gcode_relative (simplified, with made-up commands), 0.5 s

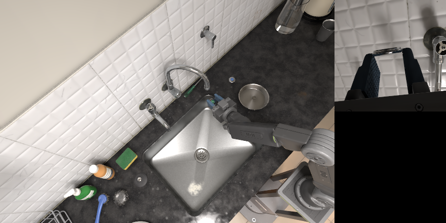R 541 4 1017, 94 -13 -31, 13 99 -3, 34. Camera 290 356 1914, 37 -17 -91, -67 -73 -14

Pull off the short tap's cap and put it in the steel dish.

G91 G1 X-27.2 Y-120.2 Z-40.9 A5.7 B11.4 C-15.5 S0.1
